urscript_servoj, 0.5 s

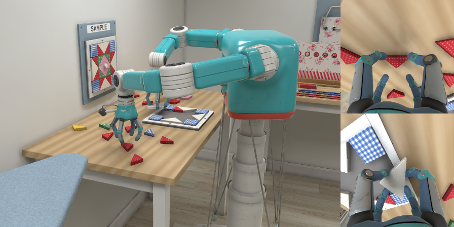R joints 84 49 -86 109 -93 75 -15, 417 -154 50, -1 -1 -100, 4 -100 1, 44, tips 0 -30 122, 27 0 122, 0 27 122, -31 0 123. L joints 74 55 -75 94 -94 80 38, 495 244 45, 0 -1 -100, 96 -27 0, 62, tips 0 38 123, 38 0 123, 0 -38 123, -38 0 123. Torso joints 405. Base. Camera 266 1468 535, 5 -95 -31, -100 -6 1
servoj([1.4603, 0.8480, -1.5056, 1.9008, -1.6233, 1.3141, -0.2598]) # right
rq_move(167) # right
set_thumb([0.000, -0.030, 0.122]) # right
set_index([0.027, 0.000, 0.122]) # right
set_middle([0.000, 0.027, 0.122]) # right
set_ring([-0.031, 0.000, 0.123]) # right
servoj([1.2837, 0.9522, -1.3075, 1.6363, -1.6452, 1.3953, 0.6690]) # left
rq_move(129) # left
set_thumb([0.000, 0.038, 0.123]) # left
set_index([0.038, 0.000, 0.123]) # left
set_middle([0.000, -0.038, 0.123]) # left
set_ring([-0.038, 0.000, 0.123]) # left
set_torso([0.405])
set_base([0.000, 0.000, 0.0000])

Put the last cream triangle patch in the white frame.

servoj([1.4703, 0.8367, -1.5362, 1.9971, -1.6488, 1.2931, -0.5883]) # right
rq_move(196) # right
set_thumb([0.000, -0.007, 0.111]) # right
set_index([0.000, -0.004, 0.109]) # right
set_middle([-0.004, 0.001, 0.109]) # right
set_ring([0.003, -0.004, 0.104]) # right
servoj([1.2828, 0.9534, -1.3071, 1.6245, -1.6439, 1.3942, 0.6465]) # left
set_thumb([0.000, 0.037, 0.123]) # left
